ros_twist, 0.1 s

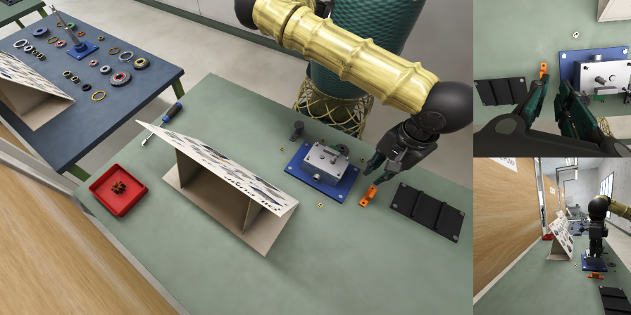R 737 156 137, 0 -1 -100, -53 -85 0, 21. Base. Camera 1121 -18 674, -44 -29 -85, -43 90 -8

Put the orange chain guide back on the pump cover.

twist: {linear: {x: 0.024, y: 0.092, z: -0.178}, angular: {x: 0.05, y: -0.02, z: 0.83}}
gripper: {position: 0.021}
cmd_vel: {linear: {x: 0.000, y: 0.000}, angular: {z: 0.00}}
